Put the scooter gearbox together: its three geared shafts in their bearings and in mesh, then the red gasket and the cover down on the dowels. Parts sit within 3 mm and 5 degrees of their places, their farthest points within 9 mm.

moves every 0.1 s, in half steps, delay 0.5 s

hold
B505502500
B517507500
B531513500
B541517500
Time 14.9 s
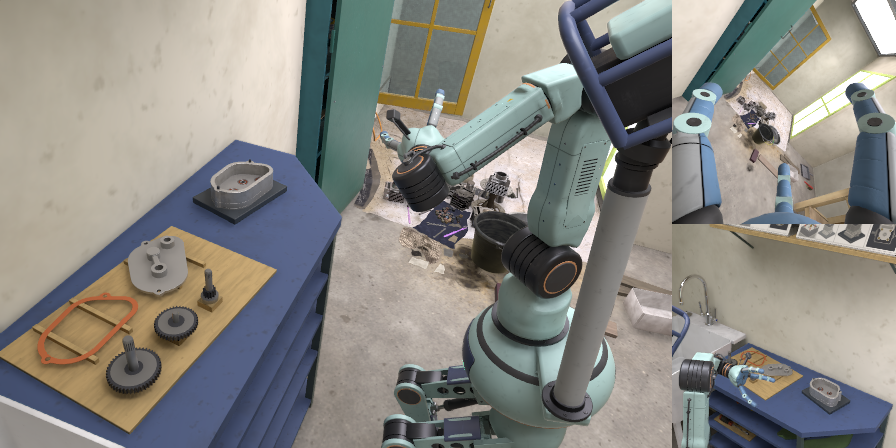C536 R561604485518507598593468485142t500418647i571541647m429541647e620558453

B543517500
B536514500
B522509500
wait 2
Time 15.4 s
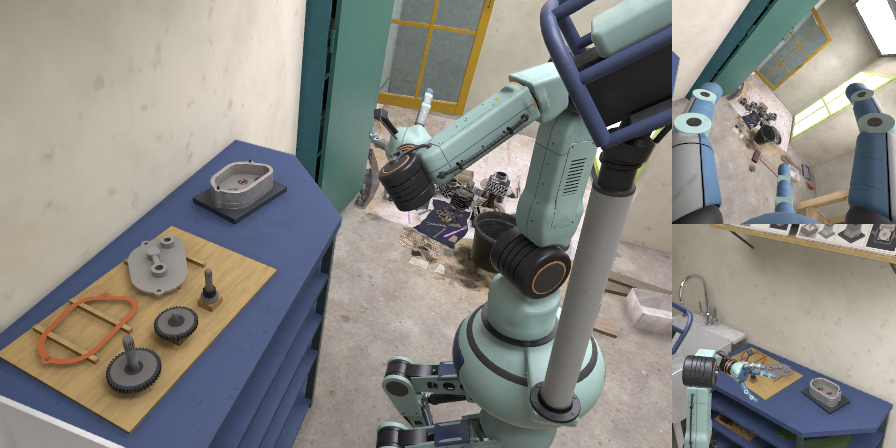C536 R552603483518507598594468485142t500418647i571541647m429541647e613558452

B499500500
B501501500
B504501500
B505502500
B505502500
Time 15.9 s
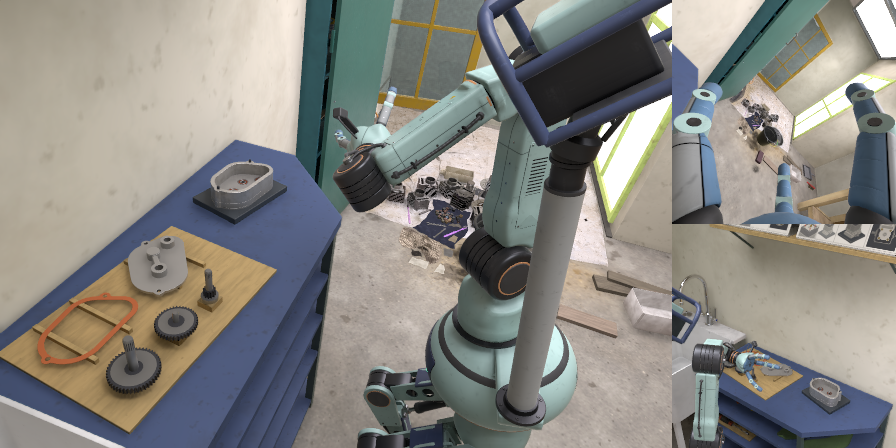C536 R537604481518507598593468485142t500418647i571541647m429541647e596558450

B506502500
B507503500
B507503500
B507503500
B508503500
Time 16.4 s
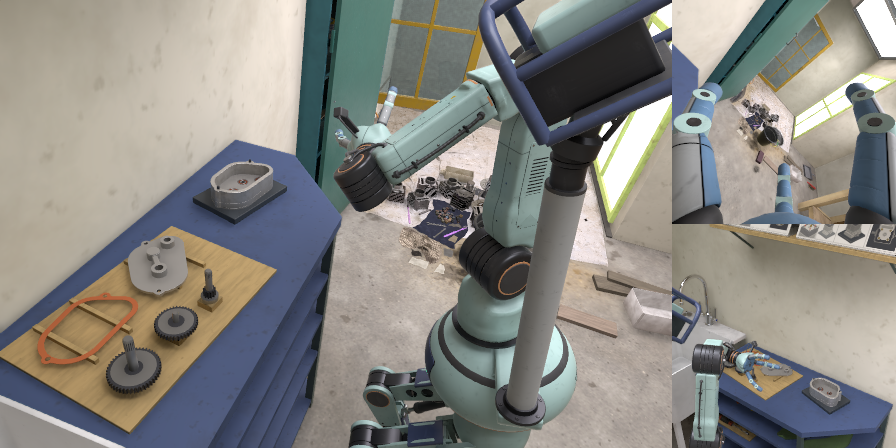C536 R536604481518507598593468485142t500418647i571541647m429541647e596558449

B509504500
B509504500
B509504500
B510504500
B510504500
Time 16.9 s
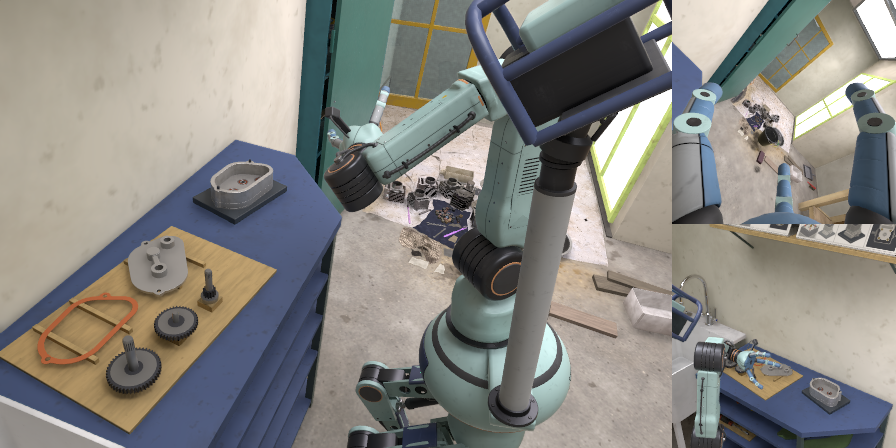C536 R532603480518507598593468485142t500418647i571541647m429541647e592558449

B510504500
B510504500
B510504500
B510504500
B510504500
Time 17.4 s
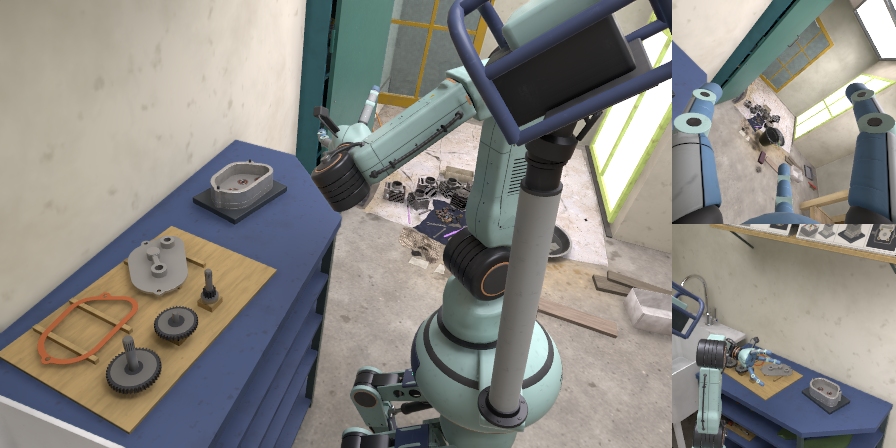C536 R527603480518507598593468485142t500418647i571541647m429541647e587558448

B510504500
B509504500
B508504500
B508503500
B508503500
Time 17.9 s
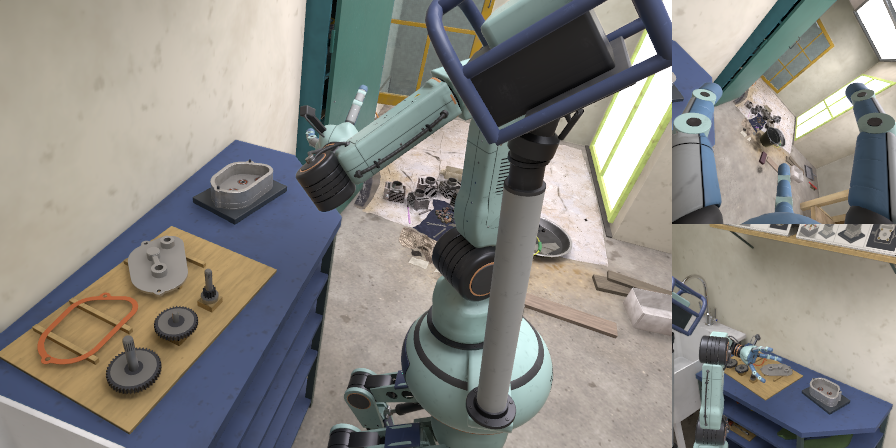C536 R521604479518507598593468485142t500418647i571541647m429541647e581558447

B507503500
B506503500
B506502500
B505502500
B504501500
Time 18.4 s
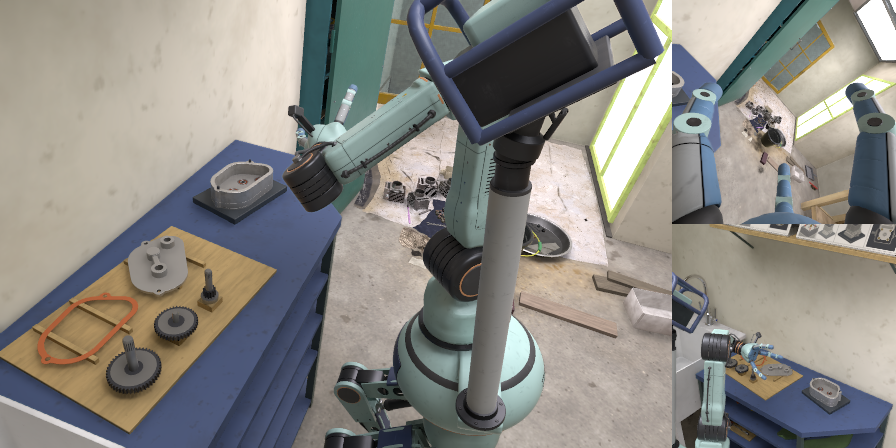C536 R516603478518507598593468485142t500418647i571541647m429541647e576558446

B503501500
B502501500
B502501500
hold
hold
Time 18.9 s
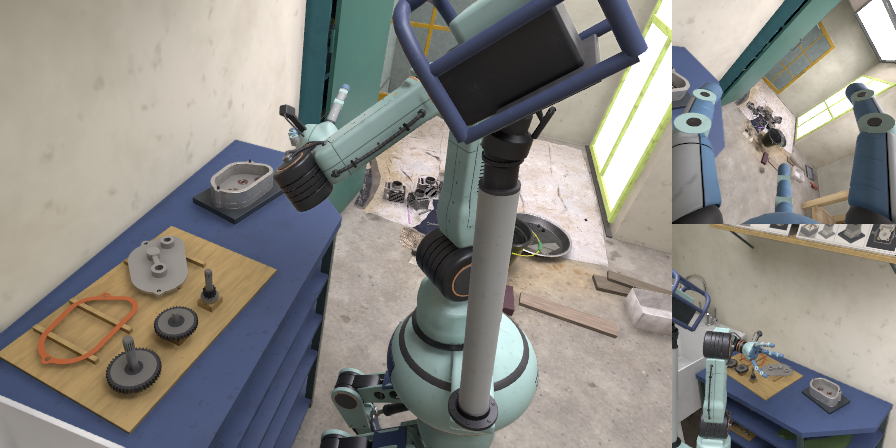C536 R512604477518507598593468485142t500418647i571541647m429541647e572558446

hold
hold
hold
hold
hold
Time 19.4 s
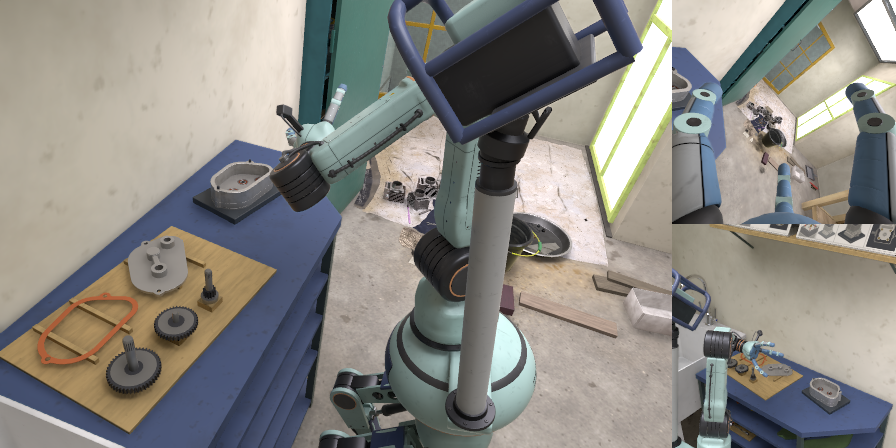C536 R511604477518507598593468485142t500418647i571541647m429541647e571558446

hold
hold
hold
hold
hold
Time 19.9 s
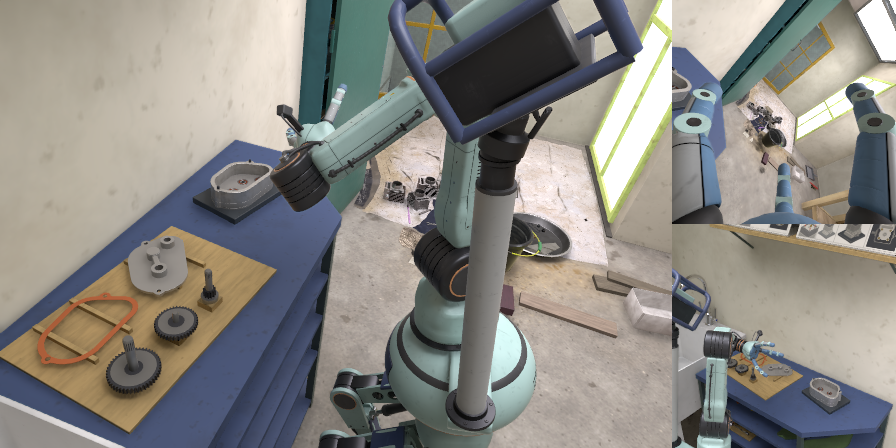C536 R511604477518507598593468485142t500418647i571541647m429541647e571558446

hold
hold
hold
hold
hold
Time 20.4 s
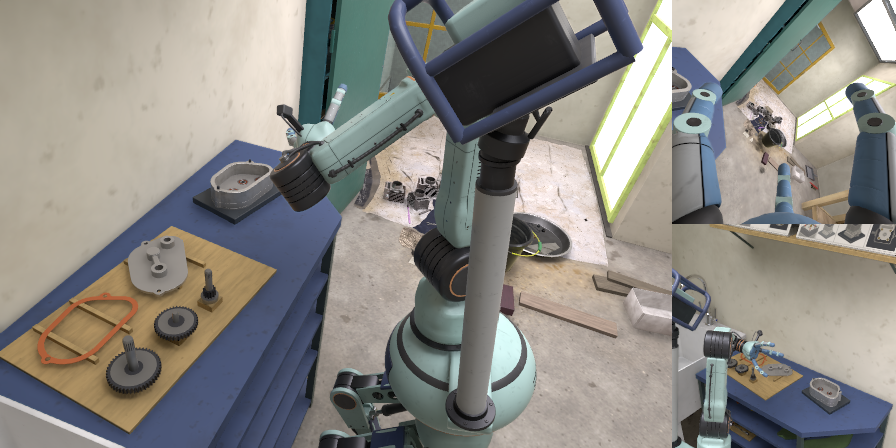C536 R511604477518507598593468485142t500418647i571541647m429541647e571558446

hold
R497502497t500503500i497498500m503498500
R492504493495502502500t500512500i490494500m510494500
R478510479489502507500i490494500m510494500
R464518465481504510500t500510500i491495500m509495500
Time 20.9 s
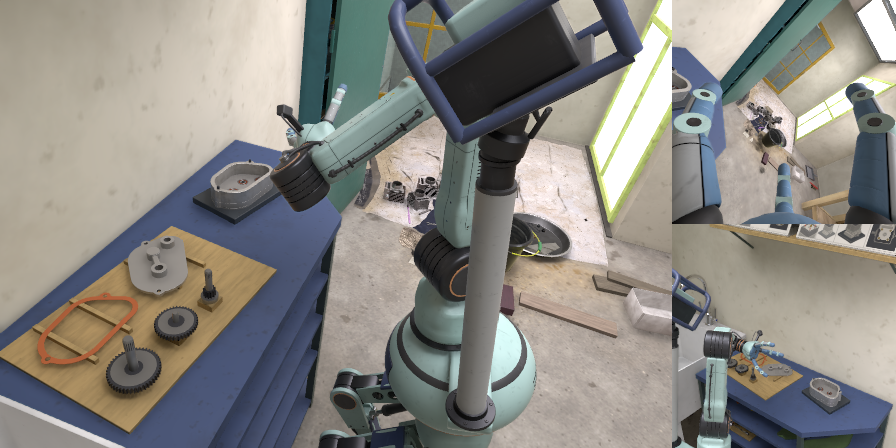C536 R511604477518507598593468485142t500418647i571541647m429541647e571558446

R451526448476506512500t500507499i491495499m509495499
R443530436471508515500t500506500i491495500m509495500
R442532427468508516500t500505500i491495500m509495500
R441534423466508517500t500506500i490494500m510494500
R442534421466510517500t500507500i490494500m510494500
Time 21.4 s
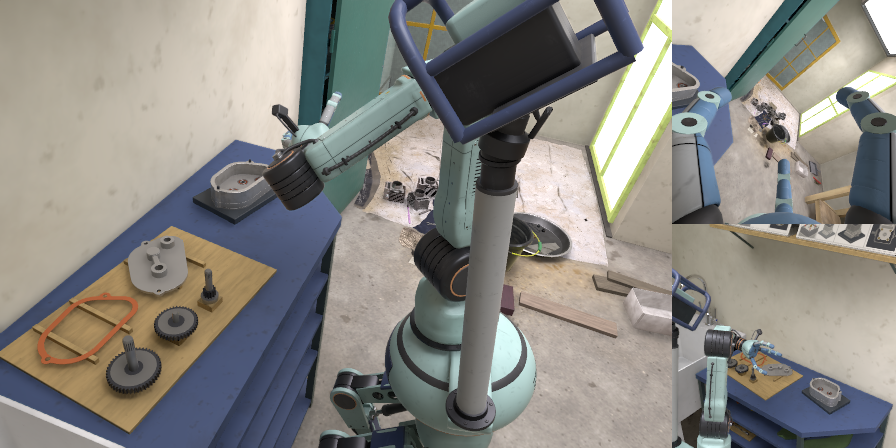C536 R508605474519513597594470486125t500429647i561535647m439535647e568558445

R443532423467510515500t500508500i490494500m510494500
R442534421466508517500t500508500i490494500m510494500
R444532422466508517500t500508500i490494500m510494500
R444532422466510517500t500508500i489494500m511494500
R443532423468510516500t500508500i489494500m511494500
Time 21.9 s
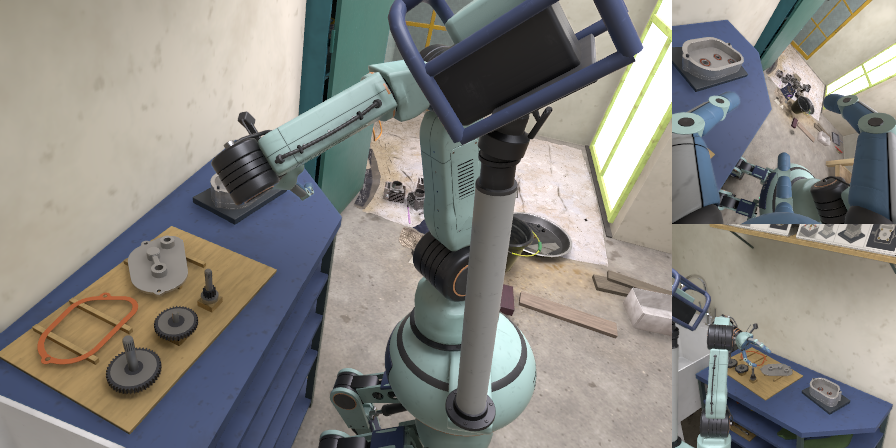C536 R493615455523543588597479485099t500438647i548528647m452528647e554560439

R441532425468510518500t500511500i489494500m511494500
R439532424466510517500t500512500i489494500m511494500
R439530424466510517500t500512500i495497500m506496500
R437532423466510517500t500512500i495497500m505497500
R436532425468510518500t500512500i496498500m503498500
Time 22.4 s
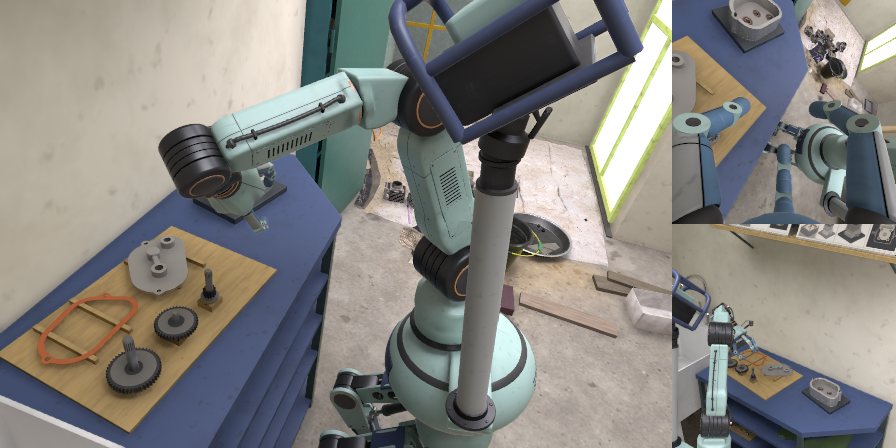C536 R478624433522570568597489480069t500450647i534519647m466519647e541565431

R436532425468510518500t500504499i498499499m502499499
R437532423467510515500t500506498i489494496m511494496
R437530423467510515500t500505500i499499500m501500500
R437530423467510515500t500507498i493496497m507496497
R442528427469510514500t500512496i488493494m512493494
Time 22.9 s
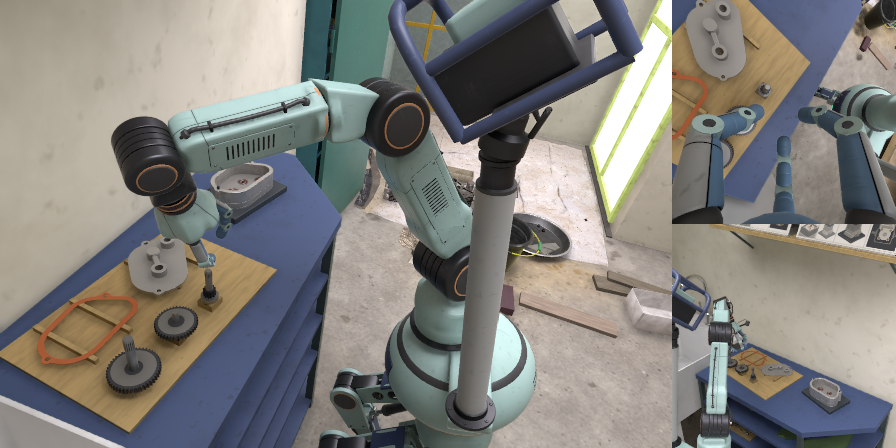C536 R461633411515590542596496473040t500468647i523513647m478513647e530572425

R452522440474508512500t500500501i503502501m497502501
R462516454479506509500
R477510475487504506500
R491504490t500498501
R499500497
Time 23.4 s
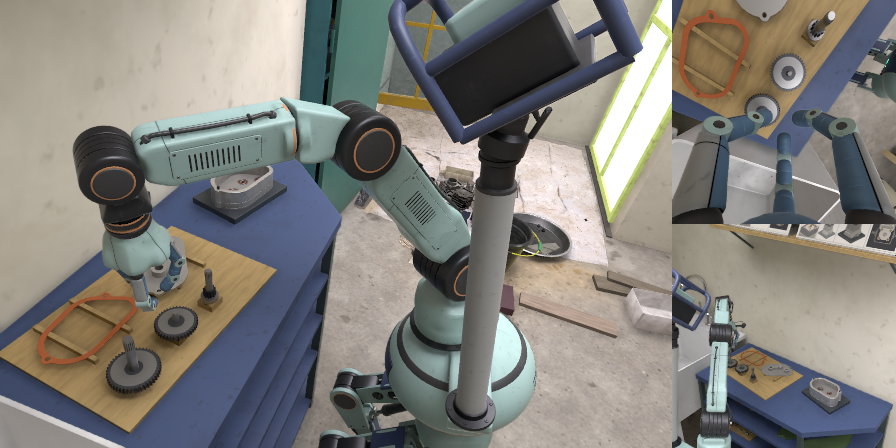C536 R445642389506599513593499464023t500477645i516509645m484509645e520580419

hold
hold
hold
R499498502497502507500
R501496503493504514500
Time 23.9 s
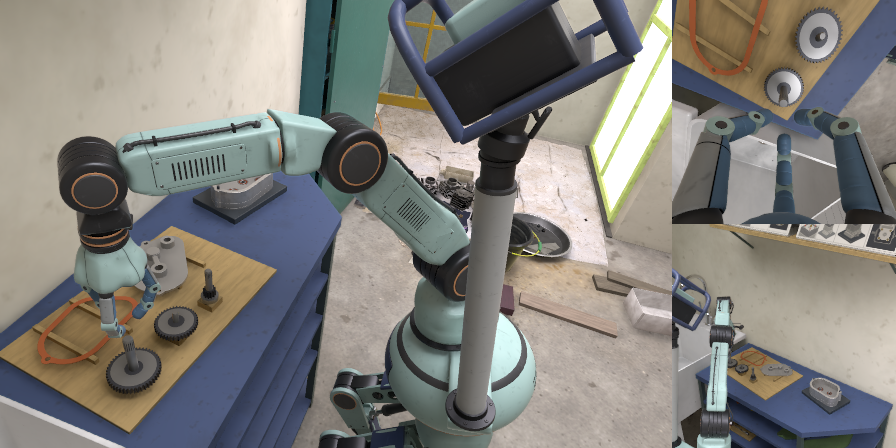C536 R438645380501600500592500460029t500477647i519511646m481511646e516584417

R504492501488506521500
R504494501486508527500
R502498501483508530500
R504500501481508529500
R504500501481508529500
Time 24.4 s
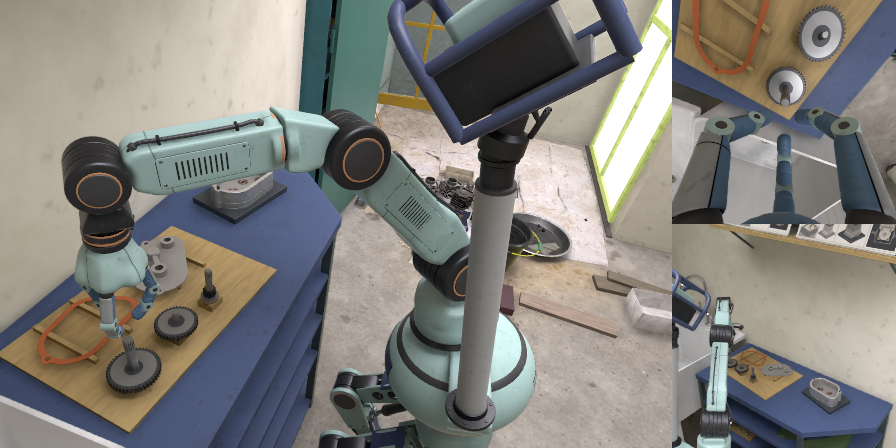C536 R437645380497600499591502459030t500477647i520511646m480512646e517583418

R504500501481508529500
R502500501481508527500
R502498501483508522500
R500498500493510502500
R498500499504510482500
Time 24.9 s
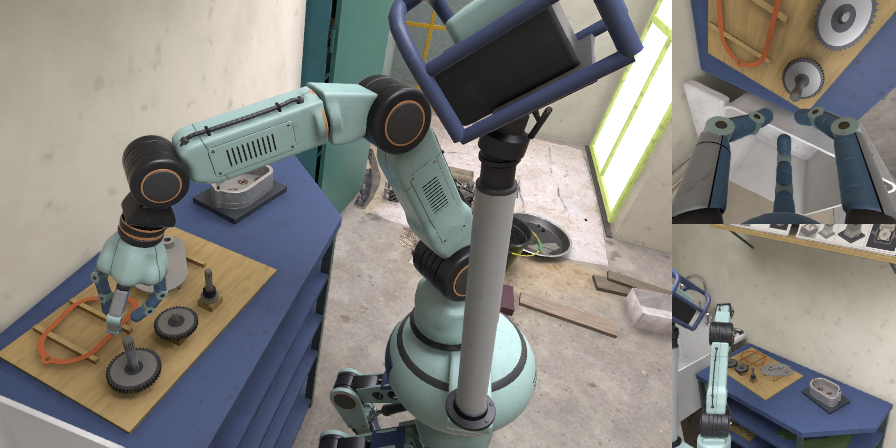C536 R437644380472595485585518451030t500477647i520512646m480512646e531571426

R494502498510510472500
R496500499512510468500
R496500499513510466500
R496500499514510467500
R496500499514512467500
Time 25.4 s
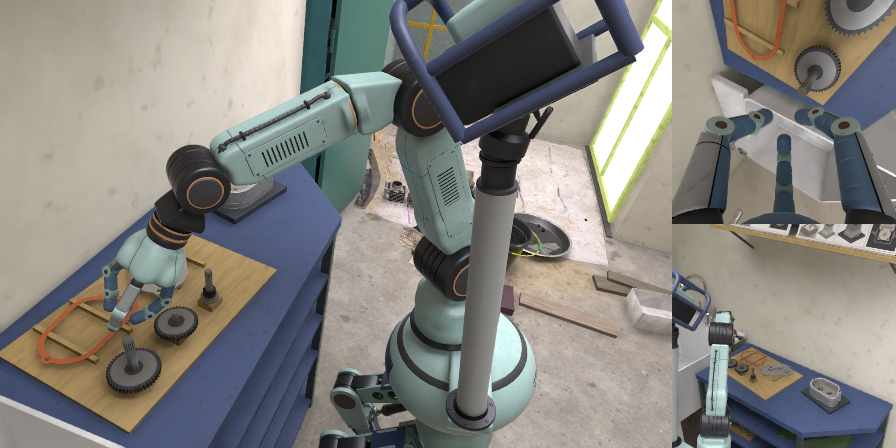C536 R438644380458588478578523441030t500477647i520512646m480512646e540566432

R499502497513512471500
R499504497511510476500
R498504499508508484500
R500506500505504491500
hold
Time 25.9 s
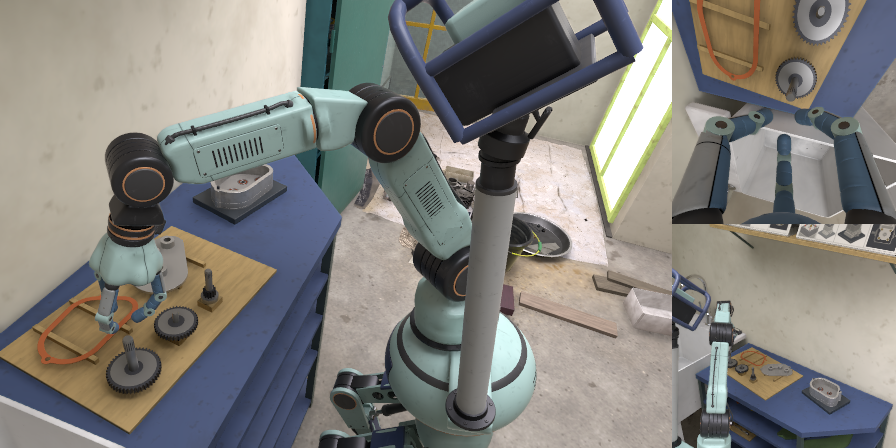C536 R437644380484598492576507436030t500477647i520512646m480512646e527574424

R500502500
hold
hold
hold
R499502502
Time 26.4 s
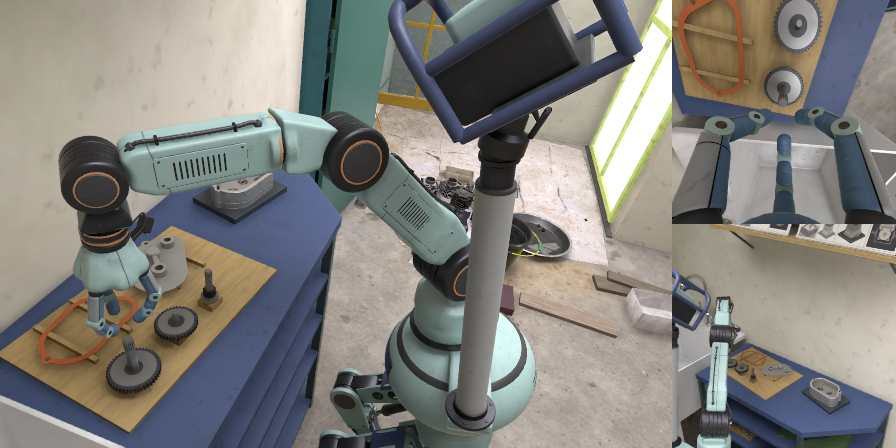C536 R438645380500600500572500431030t500477647i520512646m480512646e516584417

R501504503
R501514503
R500524504
R500534504
R500540504
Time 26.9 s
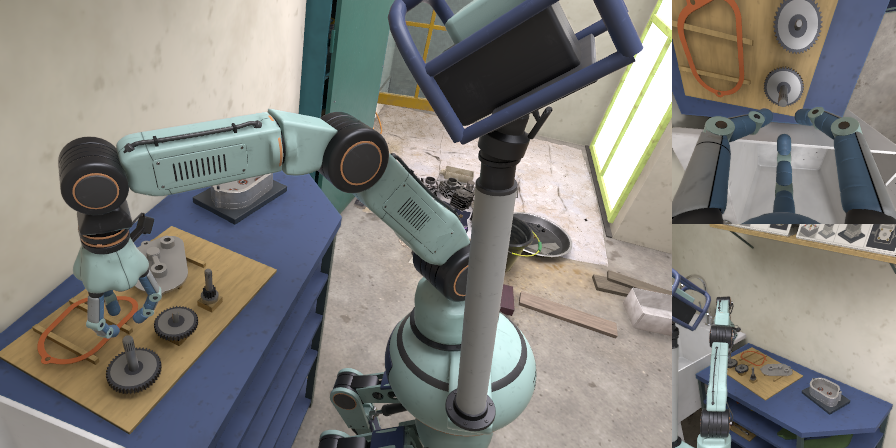C536 R437645380500600500572500431030t500477647i520512646m480512646e516584417

R499544502
R500544500
R500542500
R500542500
R500538500
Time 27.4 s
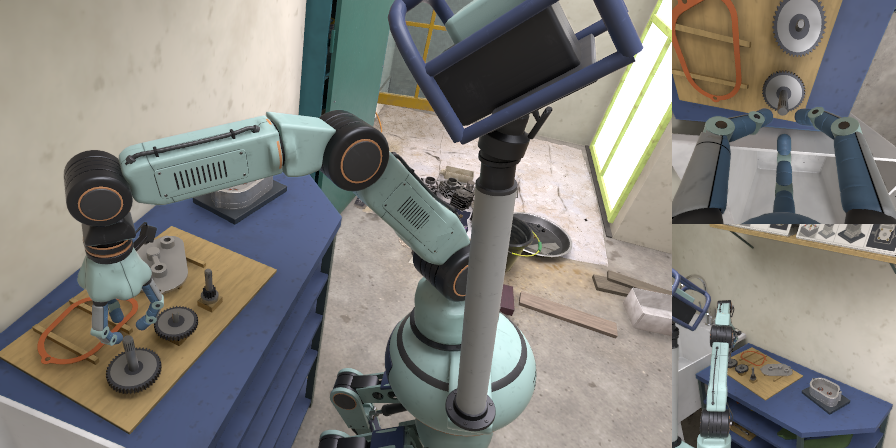C536 R438651381500600500572500431030t500477647i520512646m480512646e516584418

R498530499
R500518500
R500508500
hold
hold
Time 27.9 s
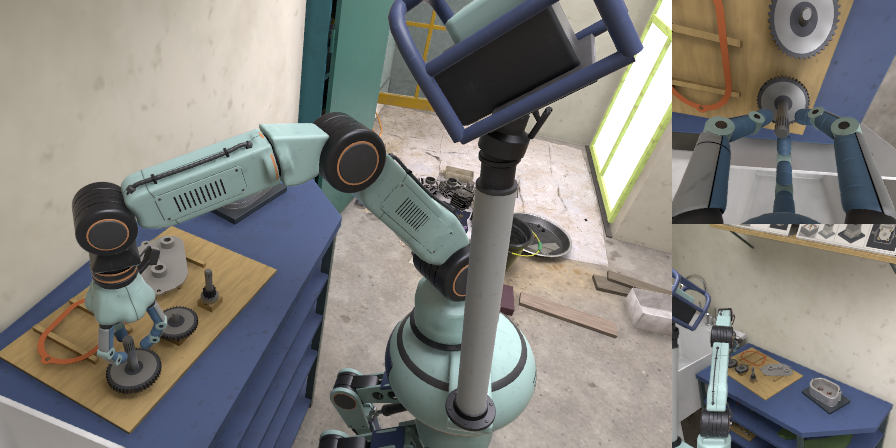C536 R438663381500600500572500431030t500477647i520512646m480512646e515585418

hold
R499502502t500505500i496498500m504498500
R499506502
Rt500505500i496498500m504498500
Rt500505500i496497500m504497500
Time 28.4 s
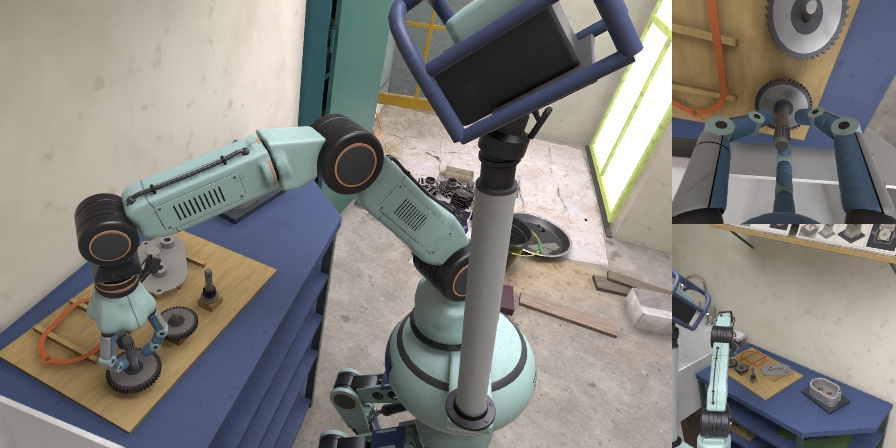C536 R438666381500600500572500431030t500477647i520512646m480512646e515585418

Rt500505500i496497500m504497500
Rt500505500i496497500m504497500
Rt500501500i496498500m504498500
Ri496498500m504498500
Rt500506497i495497497m505497497
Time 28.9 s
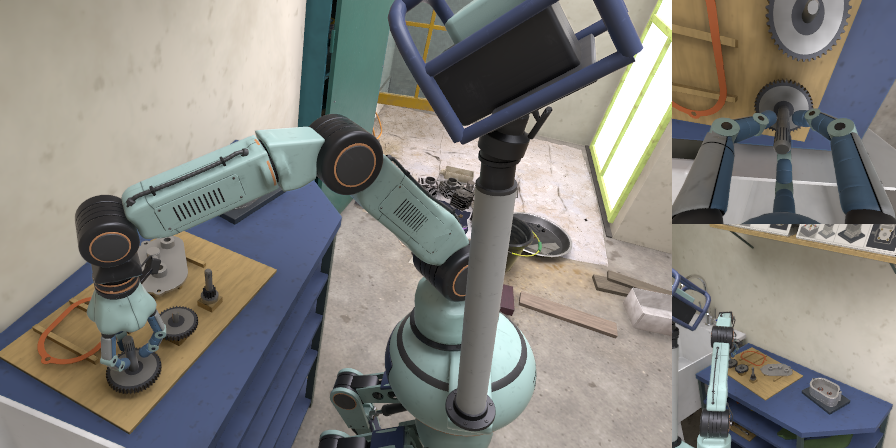C536 R438667381500600500572500431021t500482647i516510646m484510646e514585418

Rt500515493i484491490m516491490
R500496500t500523487i475486481m525486481
R500486500t500524486i473484479m527484479
R500462500
R501438503
